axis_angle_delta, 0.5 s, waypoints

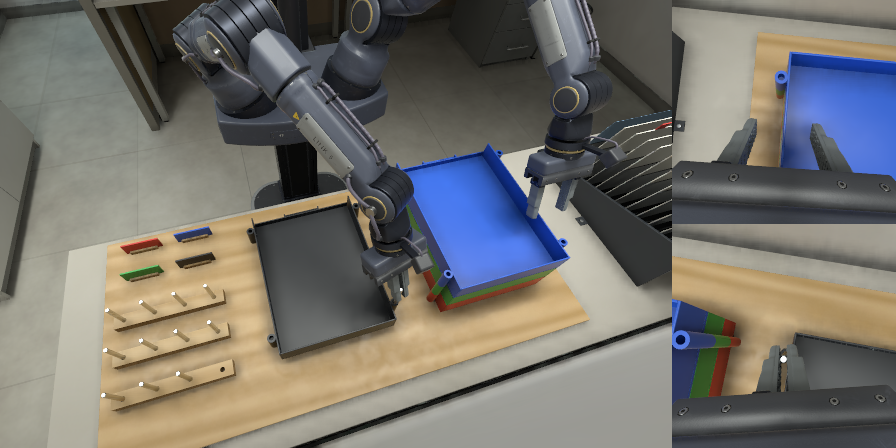R 669 52 116, 41 12 -91, 27 -96 0, 6. L 599 393 171, 42 0 -91, 1 -100 0, 60. Base. Camera 861 -148 749, -50 17 -85, 28 96 3

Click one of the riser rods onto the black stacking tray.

right rotation: 0.07 -0.31 -0.95 0.4; gripper: 3.0
left position: 0.0 0.0 0.0
base: 0.0 0.0 0.0
